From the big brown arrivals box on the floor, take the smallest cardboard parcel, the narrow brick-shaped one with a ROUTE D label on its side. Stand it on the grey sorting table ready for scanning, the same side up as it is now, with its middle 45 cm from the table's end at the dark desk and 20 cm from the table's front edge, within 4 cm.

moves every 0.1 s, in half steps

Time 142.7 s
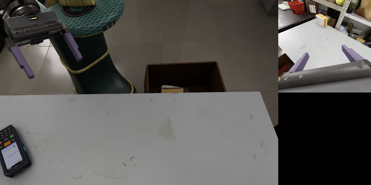C558 R447588322547552428432469433110e429494408

hold
R501500502
R508506504503498500500
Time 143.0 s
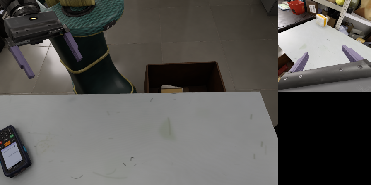C558 R447588322547552428432469433110e429494408

R519518506510496500500
R531528512514494499500
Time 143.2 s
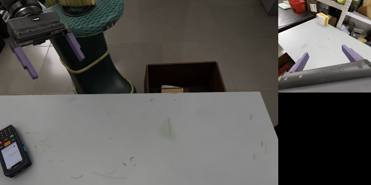C558 R449590323547554431433471431110e429494407

R541538519518490501500
R553548528525488504500
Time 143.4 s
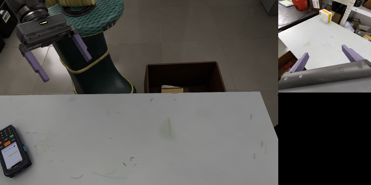C558 R453594325550559436436475427110e430494405

R560558535529488506500
R563564543532486506500
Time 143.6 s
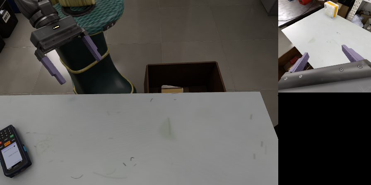C558 R458598328551565443439481423110e431495402

R565568552534484510500
R565572559535484517500
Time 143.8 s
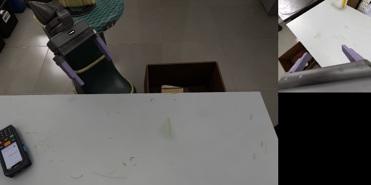C558 R466607334551575458445491417110e433496398

R565574566532484521500
R562574571530484525500e549518462
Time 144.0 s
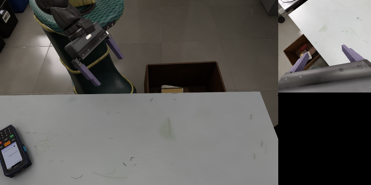C558 R474616341547583470451497413110e437498393

R557572572527484527500
R555568572521484529500
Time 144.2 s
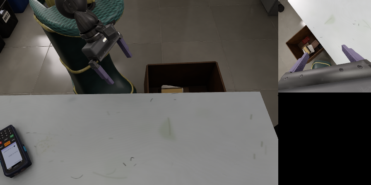C558 R480624349540590482456501410110e443500389

R551564567512484531500
R551558564506484528500e568528475
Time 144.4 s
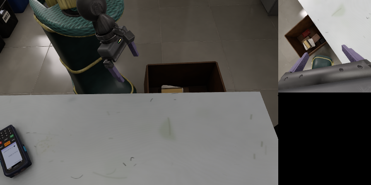C558 R485631356530595489461501408110e451503386

R556554563500484524500
R559550561493484520500e574532486
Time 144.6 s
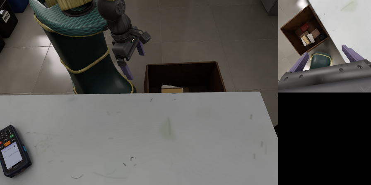C558 R492637363521597491467498406110e458506384

R566544561489484515500e577534494
R576538561488484507500e580536501
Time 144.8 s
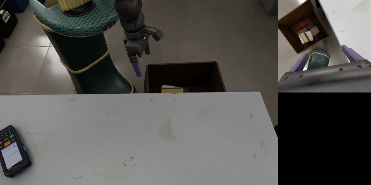C558 R499642370516598488474492404110e467510383

R581534567484484499500e579536510
R586530574486484491500e576538516
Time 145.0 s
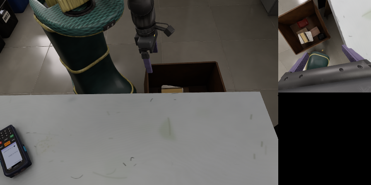C558 R507646377516597483480486403110e476514384

R589524581489484485500e574536523
R589520591491486481500e570536525
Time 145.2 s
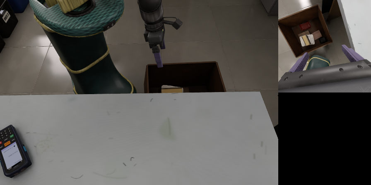C558 R517649386522595480485483403110e484518387

R585516599496488478500e566536529
R575512604502488476500e558534532
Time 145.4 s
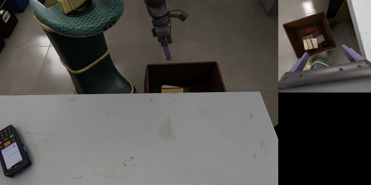C558 R526651397531593480488482402110e492522390

R568508607506488474500e552532534
R559504605508490474500e546532533
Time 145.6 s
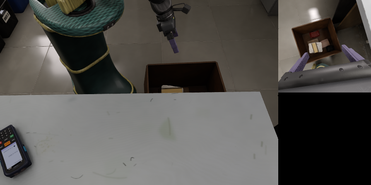C558 R534652408540590483491485401110e498526394

R549502601511490477500e541528532
R537500592511492482500e534524530
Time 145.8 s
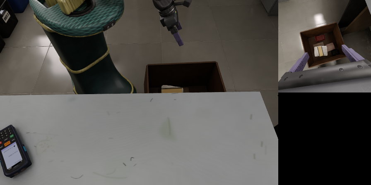C558 R538652417547587487493489401110e502529398

R527498582513494483500e526522526
R521496569512494486500e521518522
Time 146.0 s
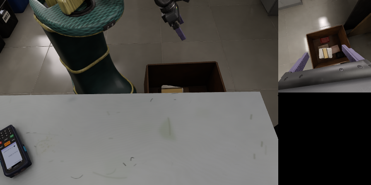C558 R543652429554584493495495400110e505531402

R514496554509496489500e516514515
R510498535505498494500e513510511
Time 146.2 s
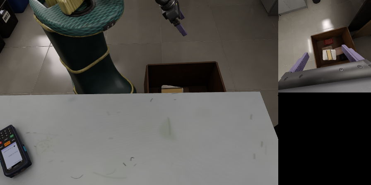C558 R544651434557582496497498400110e507533404

R504500519503498498500e506506505
Re500502500
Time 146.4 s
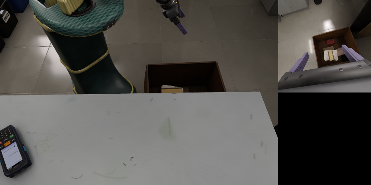C558 R545651437558581498497500400110e508534405

hold
hold
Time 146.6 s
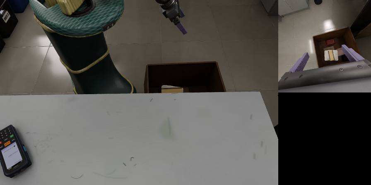C558 R545651437558581499498500400110e508534404

hold
hold
R500504500
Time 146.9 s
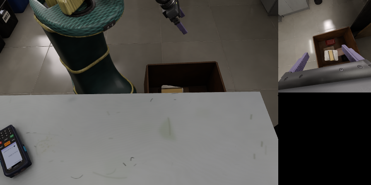C558 R545651437558581499498500400110e508534404

R500512500e500514500
R500522500e498522501
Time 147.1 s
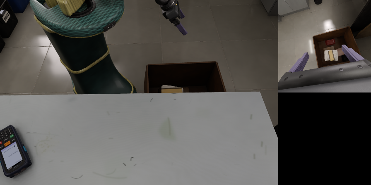C558 R545654437558581499498500400110e508535404

R500528500e498530501
R500534500e500536500
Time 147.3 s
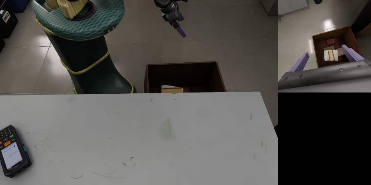C558 R545657437558581499498500400110e508538404

R500544500e503544500
R500550500e506552498
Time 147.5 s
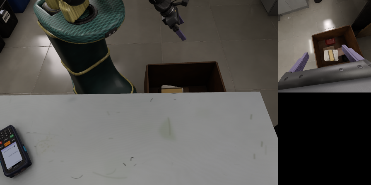C558 R545662437558581499498500400110e508543404

R500550500e508552497
R499540498e502542499
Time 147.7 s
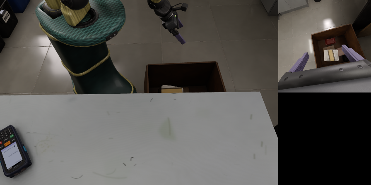C558 R545667437558581499498500400110e509549404

R500536500e498536501
R500538500e498538501
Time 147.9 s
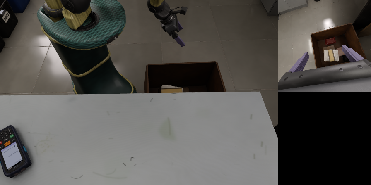C558 R545672437558581499498500400110e509553404

R500540500e500542500
R500538500e500538500
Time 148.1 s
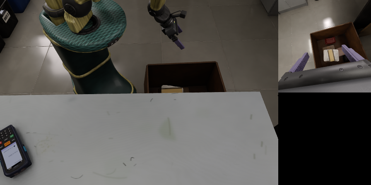C558 R545676437558581499498500400110e509557404

R498540501e502540499
R500538500e500540500
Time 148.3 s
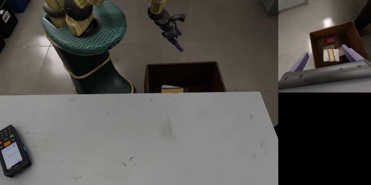C558 R545681437558581499498500400110e509562404

R500536500e498538501
R500536500e498538501
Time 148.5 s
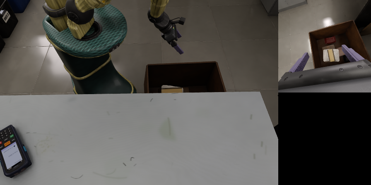C558 R545684437558581498498500400110e509566404

R500538500e498538501
R500540500e500542500
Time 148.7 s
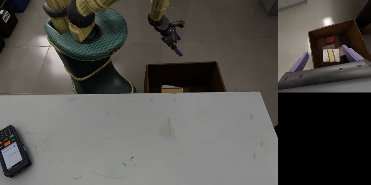C558 R545689437558581499498500400110e509570404

R500540500e500542500
R500542500e502544499
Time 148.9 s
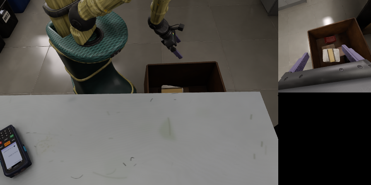C558 R545694437558581499498500400110e509575404

R500540500e500542500
R500538500e498538501
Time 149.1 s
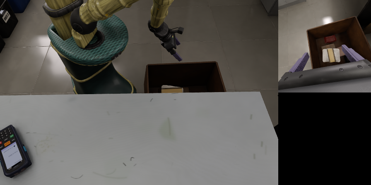C558 R545698437558581499498500400110e509580404

R499538498e498540501
R497540500e500542500
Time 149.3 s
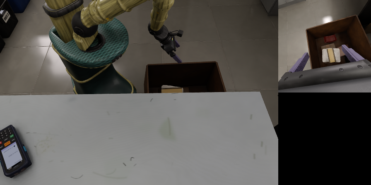C558 R545701437558581499498500400110e509584404

R500542500e503544500
R500538500e501538502
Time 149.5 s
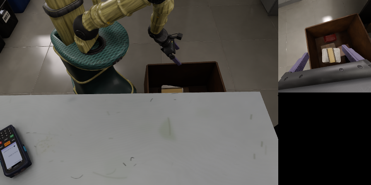C558 R545707437558581499498500400110e509588404

R500536500e500538500
R500536500e498538501
